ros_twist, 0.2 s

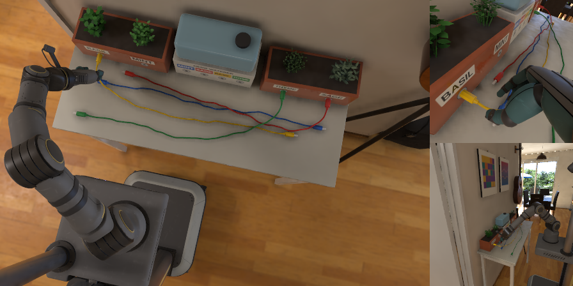R 504 220 81, 47 20 -86, 7 -98 -20, 16, tips 12 20 104, 12 59 105, 5 37 62. Base. Camera 213 -218 1138, 14 1 -99, 21 -98 2

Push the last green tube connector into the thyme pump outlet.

twist: {linear: {x: -0.053, y: 0.024, z: 0.040}, angular: {x: -0.09, y: -0.11, z: 0.66}}
gripper: {position: 0.016}
thumb: {thumb_x: 0.000, thumb_y: 0.000, thumb_z: 0.000}
index: {index_x: 0.000, index_y: 0.000, index_z: 0.000}
middle: {middle_x: 0.000, middle_y: 0.000, middle_z: 0.000}
cmd_vel: {linear: {x: 0.000, y: 0.000}, angular: {z: 0.00}}
